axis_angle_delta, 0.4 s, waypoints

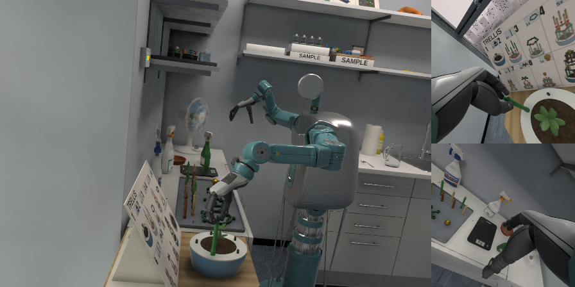R 410 -291 347, 0 0 -100, 100 0 0, 96, tips 15 -12 123, 21 106 124, 4 106 125. L 440 746 191, 2 3 -100, -71 -71 -3, 17, tips 15 -30 125, 21 -62 126, 4 -63 125. Base. Camera 408 1713 607, 6 -98 -20, -99 -9 12

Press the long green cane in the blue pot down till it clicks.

right position: 0.0 0.0 0.0
left position: 0.0 0.0 0.4; rotation: 0.54 -0.83 -0.13 0.1; gripper: 0.9; thumb: 0.0 -0.7 0.0; index: 0.0 0.6 0.0; middle: 0.0 0.4 0.1
base: 0.0 0.0 0.0
